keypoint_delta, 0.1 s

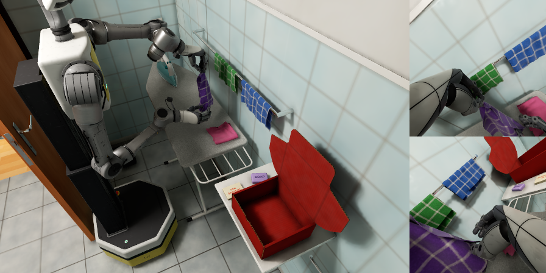R -45 835 1064, 59 18 79, 78 11 -61, 21, tips 16 34 133, 25 70 135, 6 71 135, -11 69 131. L -55 641 1108, 16 98 7, -89 18 -43, 0, tips 19 -51 132, 26 -61 136, 6 -56 133, -11 -55 131. Base. Camera 999, -4 70 71, 100 6 0

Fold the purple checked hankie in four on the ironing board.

R500500500496500503503500497t499497501i500501501m500500501r500501500 L500500500t501488494i497513495m500500500r500500500 B500500500
